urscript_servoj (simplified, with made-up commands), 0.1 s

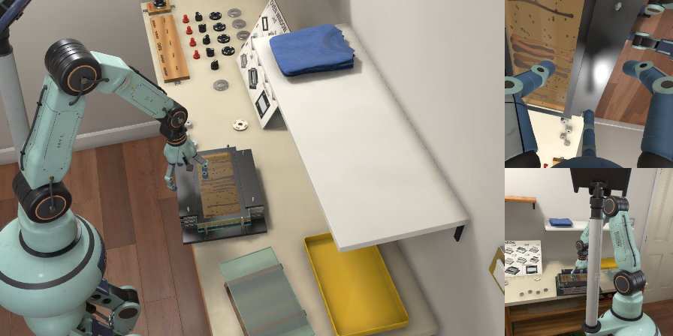R joints -22 14 126 -10 30 -131, 357 135 127, 6 -1 -100, -94 33 -7, 98, tips 0 -57 147, 49 28 147, -49 29 146. Torso joints 284. Base. Camera 296 -1136 1491, 14 67 -73, 97 -24 -3
servoj([-0.3755, 0.2450, 2.2002, -0.1681, 0.5281, -2.2868])
rq_move(79)
set_thumb([0.000, -0.057, 0.147])
set_index([0.049, 0.028, 0.147])
set_middle([-0.049, 0.029, 0.146])
set_torso([0.284])
set_base([0.000, 0.000, 0.0000])

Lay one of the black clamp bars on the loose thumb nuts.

servoj([-0.3333, 0.2200, 2.2368, -0.1589, 0.5053, -2.5449])
set_index([0.050, 0.028, 0.146])
set_middle([-0.050, 0.028, 0.146])
